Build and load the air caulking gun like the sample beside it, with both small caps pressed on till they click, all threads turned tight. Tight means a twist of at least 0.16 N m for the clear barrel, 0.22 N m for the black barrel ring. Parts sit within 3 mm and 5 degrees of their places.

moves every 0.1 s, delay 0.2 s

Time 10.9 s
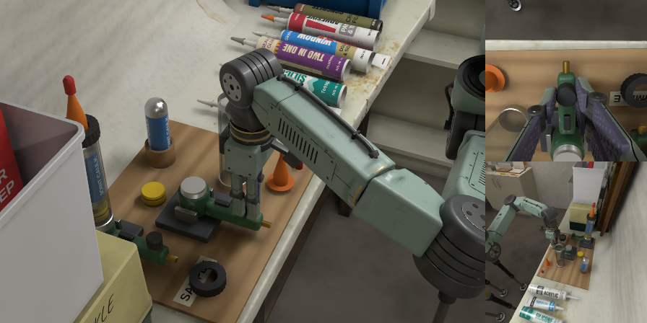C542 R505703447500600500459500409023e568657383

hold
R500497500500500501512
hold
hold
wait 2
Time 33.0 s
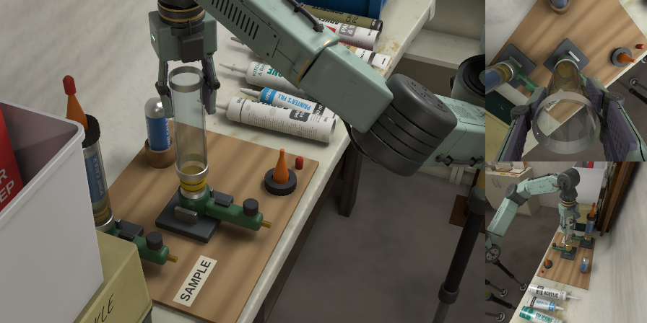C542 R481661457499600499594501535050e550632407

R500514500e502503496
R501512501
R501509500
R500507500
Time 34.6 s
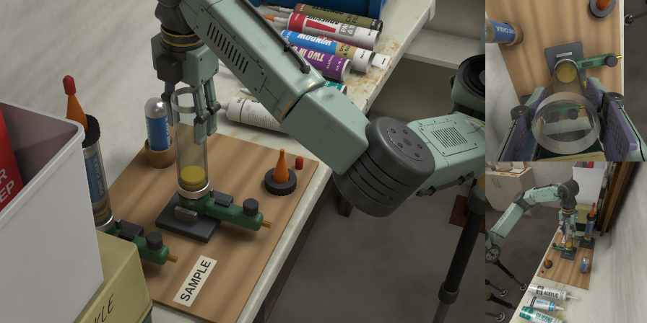C542 R481669457500600500569500427050e544644403

R500501499500561500500e500502499
R500501499500561500500e501501499
R500501499500561500500e499503499
R500501499500560500500e501500499
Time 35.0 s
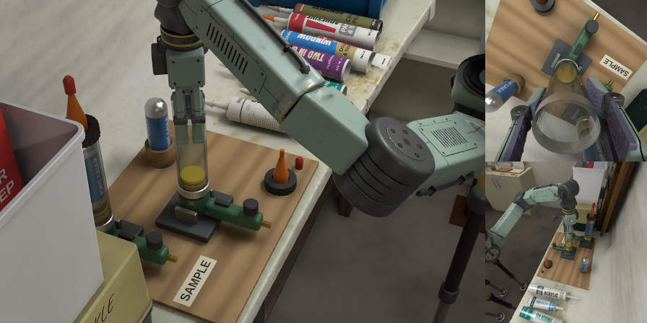C542 R481670457500600500490500401050e544644403

R500501499500559500500e501501499
R500501499500560500500e501499500
R500501499500561500500e500501500
R500501499500560500500e501499500
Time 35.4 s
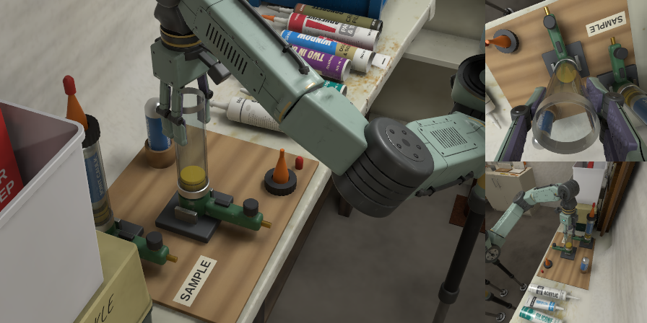C542 R481670457500600500418500443050e544644403

R500501499500559500500e500500500
R500501499499559500500e501499500
R499501499499559501500e499501500
R499502499500559501500e498504499
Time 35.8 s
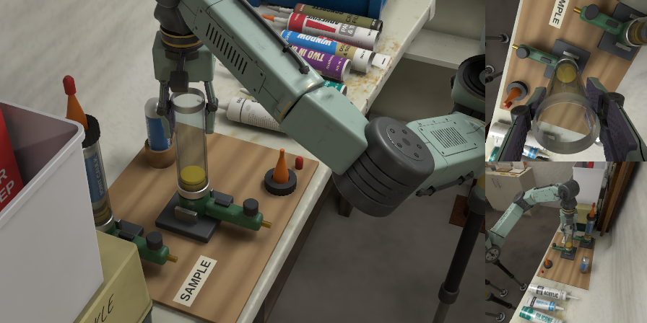C542 R481670457501600500403500525050e544644403

R499502499500560500500e500501499
R499502499500560500500e500501499
R500502500500559500500e502499499
R500502500500560500500e498505499
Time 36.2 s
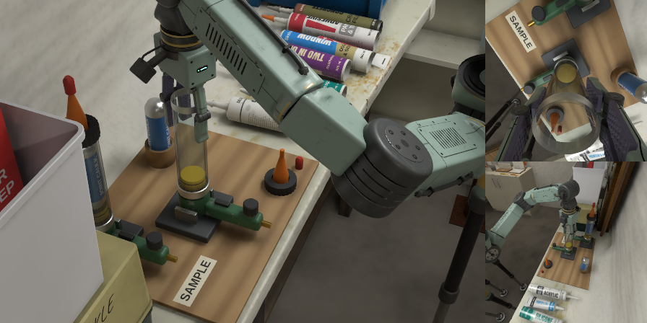C542 R481670457500600500454500589049e544645403

R500502500500560500500e498506499
R500502500500557500500e499503499
R500502500500536500500
R500502500500514500500
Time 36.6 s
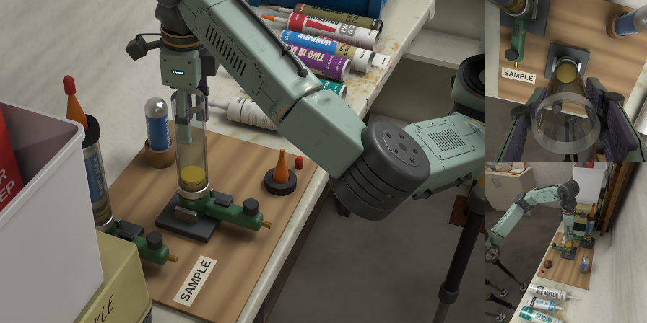C542 R481670457500600500536500593049e544646403

hold
hold
R500502500500500500510
hold
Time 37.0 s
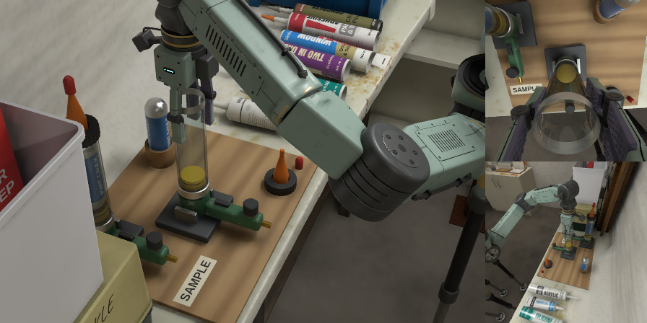C542 R481670457500600500548500588049e543646403

hold
R499500500500499500500
R500499500500495500500
R500500500500477500500e505491501
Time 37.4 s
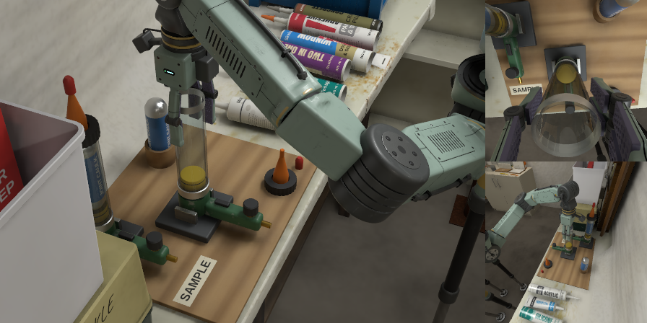C542 R481670457500600500548500588060e543646403

R500500500500457500500
R500499500500446500500e511482502
R500500500500443500500
R500500500500443500500e513480502
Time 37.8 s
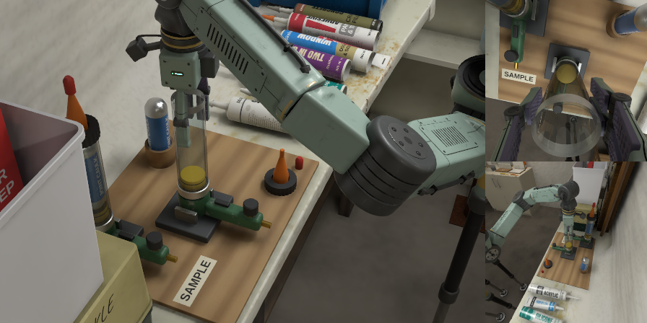C542 R481670457500600500499500600060e546642403

R500500500500444500500e508488501
R500499500500442500500
R500500500500443500500e501501499
R500500500500442501500
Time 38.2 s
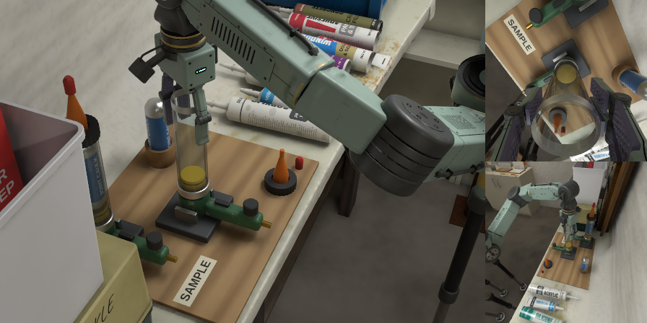C542 R481670457500600500427501568060e549636404

R500500500500443501500e500502499
R500500500500443500500
R500500500501442500500e497504499
R500500500500442500500
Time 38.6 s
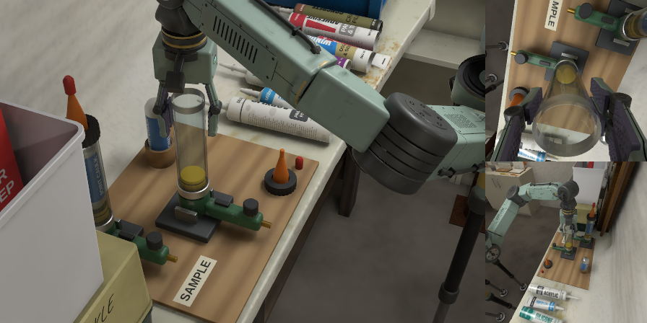C542 R481670457500600500400500493060e550636404

R500500500500444500500e499502499
R500500500500443500500e500501500
R500500500501444500500e499503499
R500500499500444500500e501499500
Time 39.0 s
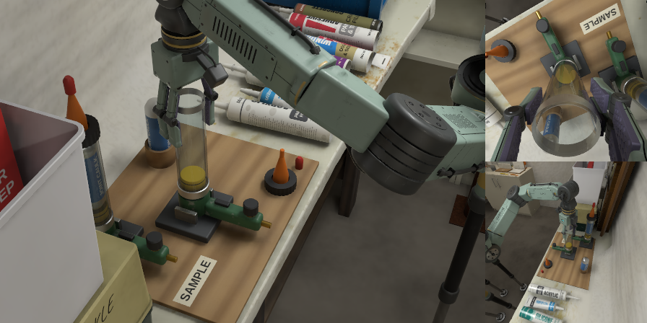C542 R481670457500600500437500422060e550636404

R500500500500442500500e500500500
R500500500500442500500e498502500
R499500500500444500500e499501500
R499500500500443500500e500500500
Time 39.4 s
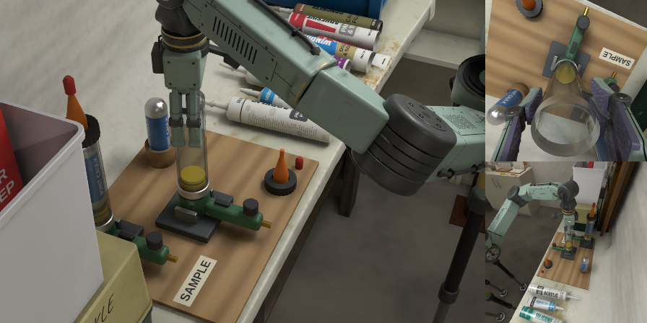C542 R481670457500600500513500401060e549636404

R500500500500447500487e501499500
R500500500500465500500
R500500500500486500500
hold
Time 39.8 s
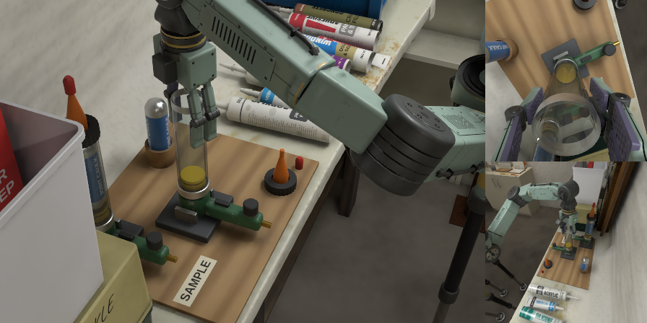C542 R481670457500600500574500433052e549636404

R501500500500504500495
R501500500500523500500
R501500500500544500500
R501500500500556500500e490519496
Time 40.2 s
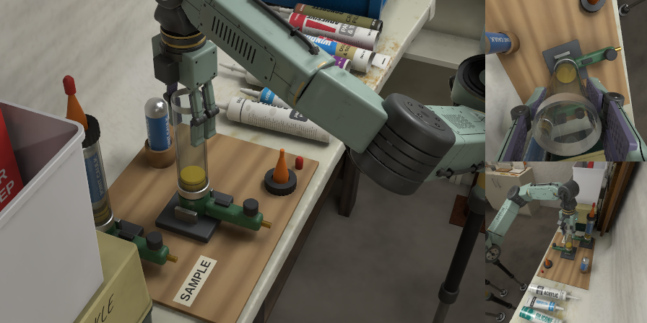C542 R481670457500600499567500425049e549637404

R501500500500558500500
R501500500500558500500e491516499
R500500499500557499500e497505500
R500500499500557499500e499502500
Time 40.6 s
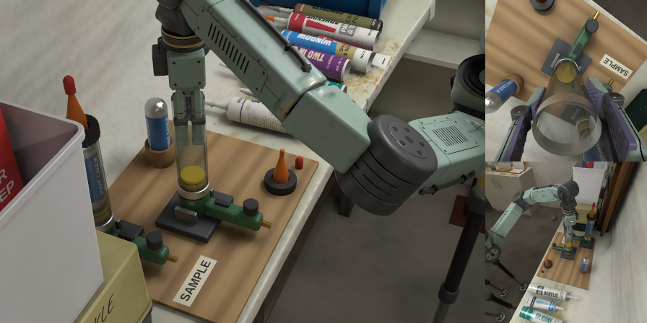C542 R481670457499600500491500400049e544645403

R500500499500558500500e502497500
R500500499500558500500e500500500
R500500499500558500500e502497500
R500500499500558500500e499501500
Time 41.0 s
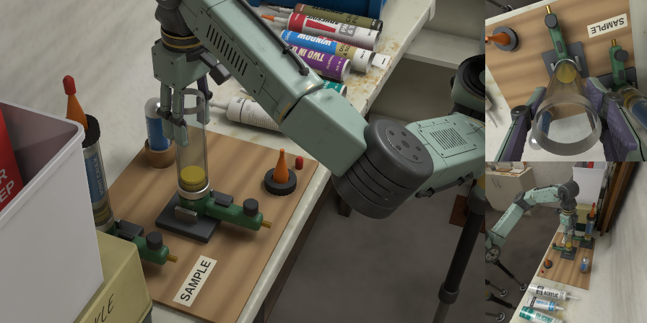C542 R481670457500600500421500439049e545645403

R500500499499559500500e500500500
R500500499499558500500e499501500
R500500499500557500500e501498500
R499500499500557500500e501499500
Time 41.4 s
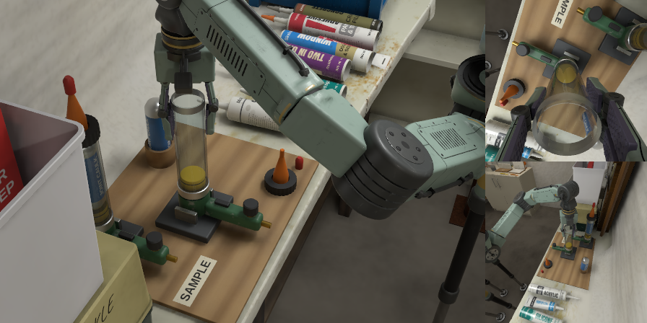C542 R481670457500600500401500517049e544645403

R499500499500558500500e499502500
R499500499499558500500e500500500
R499500499500559500500e500500500
R499500500500557500500e502497500
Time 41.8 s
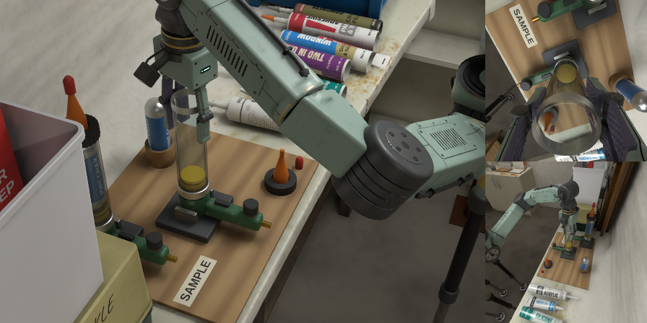C542 R481671457500600500447500585049e544645403

R499500500500558501500e498503500
R499500500500559501500
R499500500500553500500e492514500
R499500500500535500500
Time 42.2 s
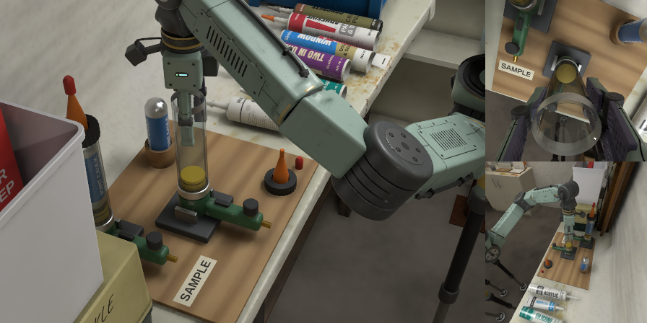C542 R481671457500600500516500599049e544645403

hold
hold
hold
R500500500500500501510
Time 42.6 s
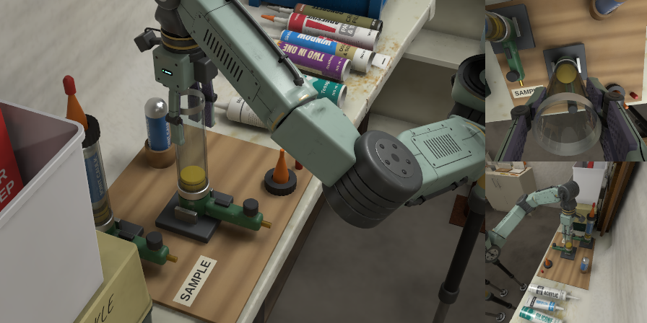C542 R481671457500600500554500584049e542649403

hold
R500500500500500500500
hold
R500500500500487500500
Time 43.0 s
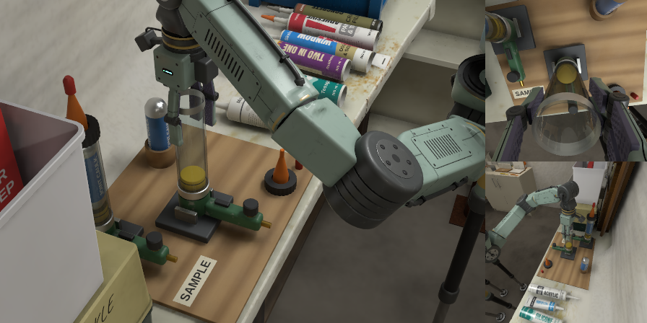C542 R481671457500600500554500584059e542649403

R500500500500465500500e506490500
R500500500500449500500
R500500500500443500500e510484500
R500500500500442500500e511482501
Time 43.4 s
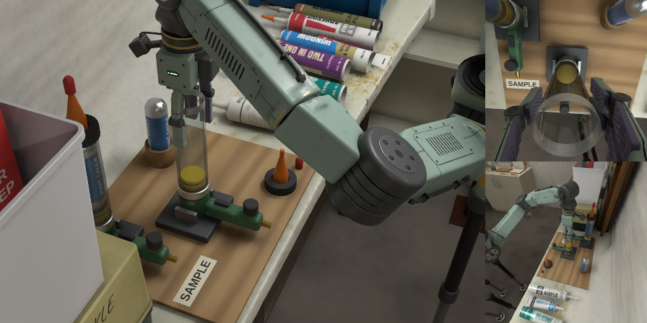C542 R481671457500600500516500599059e544646403

R500500500500441500500
R500499500501441500500e512481502
R500500500501443501500
R500500500500443500500e505492501
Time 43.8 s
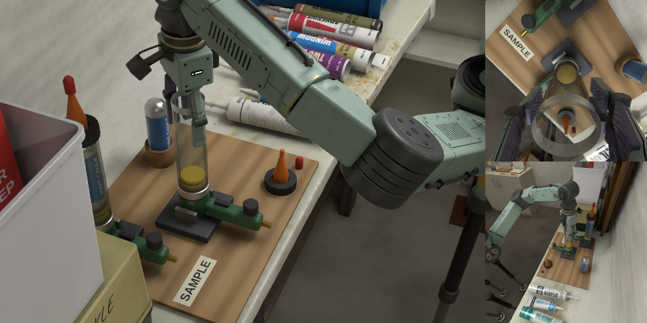C542 R481671457500600500438500578059e548639403

R500500500500442500500
R499500500500442500500e500500500
R500500500500443500500e499502499
R500500500500443500500e499503499
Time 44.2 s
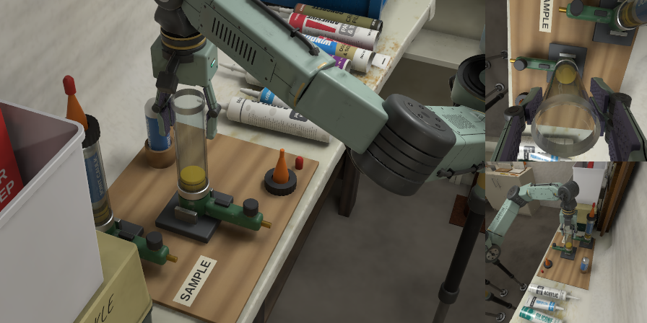C542 R481671457500600500400500507059e550636404

R500500500500443500500e501500500
R500500500500442500500e501499500
R500500500500443500500e499502499
R500500500500443500500
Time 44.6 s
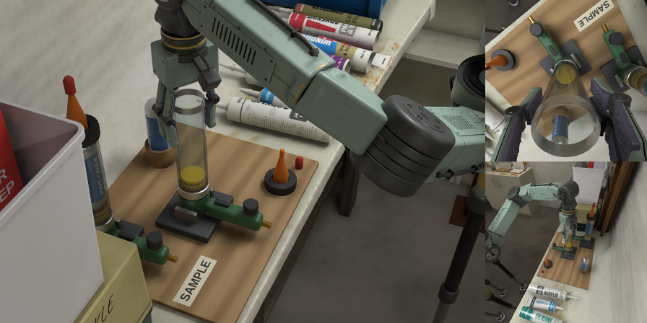C542 R481671457500600500427500431059e549636404

R500500500501442500500e500501500
R500499500500442500500e501500500
R500500500500443500500e498504499
R500500500500442500500
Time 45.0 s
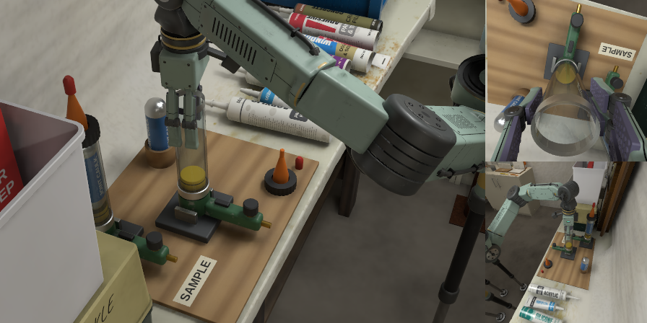C542 R481671457500600500500500400059e550636404

R500500500500443500500e500501499
R500500500500455500487
R500500501500476500500
hold
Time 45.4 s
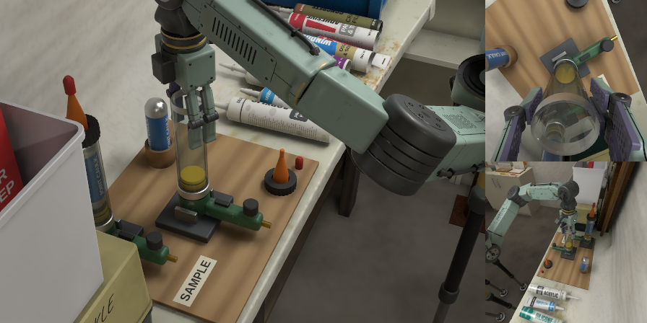C542 R481670457500600500569500428058e549636404

R500500500
hold
hold
R500500500500512500495
R500500500500534500500
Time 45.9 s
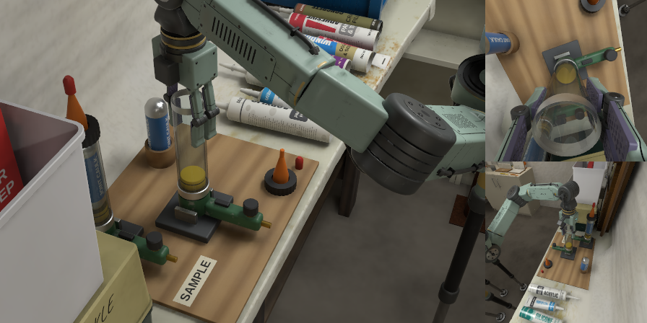C542 R481671457500600500574500433050e550636404

R500500500500551500500e490518497
R500500500500558500500
R500500500500559500500e490518498
R500500499500558500500e494510499
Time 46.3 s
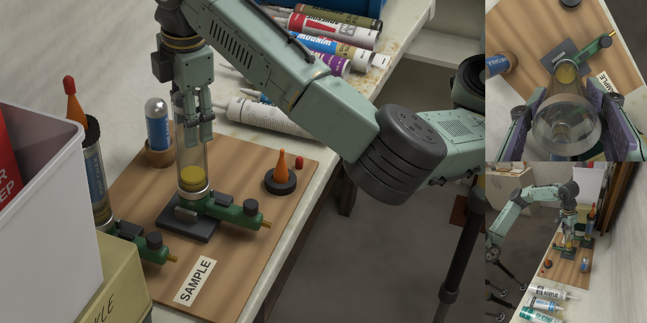C542 R481671457500600500531500405049e546642403

R500500499500558500500e499503499
R500500500500558500500e500500500
R500500500500557500500e501498500
R500500500500559500500e499502500
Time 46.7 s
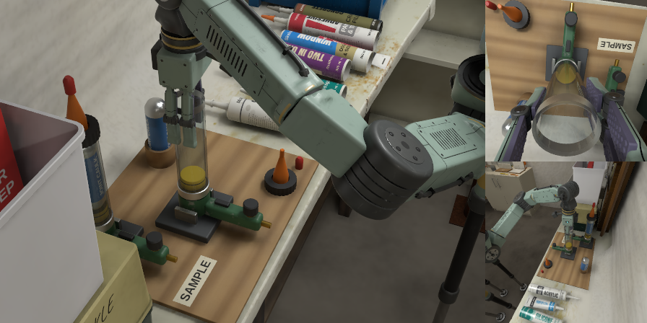C542 R481671457500600500451500413049e544645403

R500500499500557500500e501499500
R500500499500557500500e499501500
R500500499500558500500e501497500
R500500500500558500500e500500500
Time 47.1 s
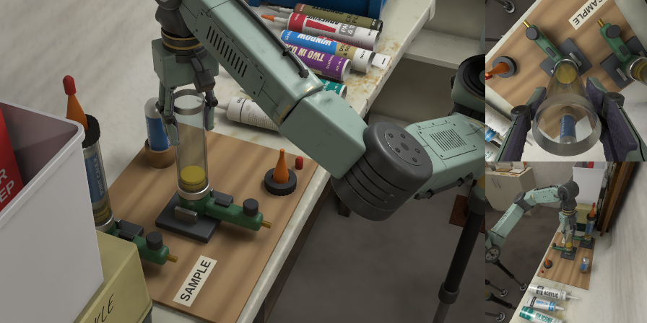C542 R481671457500600500403500477049e544645402

R500500500499557500500e502497501
R500500500499557500500e498502501
R500500499500557500500e500500500
R500500499500558500500e499501500
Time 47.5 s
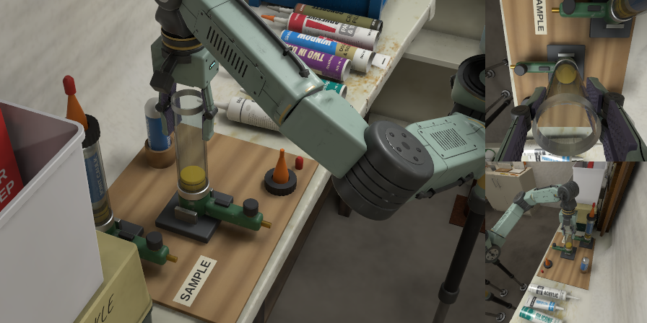C542 R481671457500600500412500548049e545645403

R500500500500558500500e501497500
R500500500500557500500e500500500
R500500500500557500500e496507500
R500500500499559500500
